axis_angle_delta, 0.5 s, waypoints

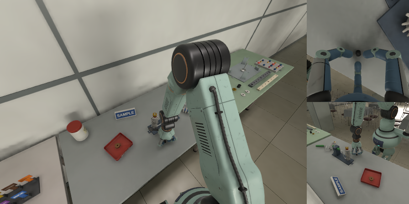R 361 -12 19, -1 0 -100, 53 -85 -1, 27, tips 0 -22 133, 19 11 132, -19 11 132. Base. Camera 47 182 754, 65 -24 -73, -35 -94 0

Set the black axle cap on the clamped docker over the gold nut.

position: 0.0 0.1 -2.1; rotation: 0.01 0.06 1.00 0.4; gripper: 2.8; thumb: 0.0 0.0 0.0; index: 0.1 0.0 0.0; middle: 0.0 0.0 0.0
base: 0.0 0.0 0.0
